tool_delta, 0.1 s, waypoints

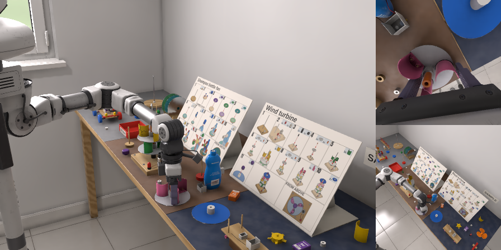R -51 676 1143, 1 100 -3, 14 -4 -99, 77. Base. Camera 698, 0 35 94, 100 0 0

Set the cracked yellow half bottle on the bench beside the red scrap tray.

R500500492 B500500500
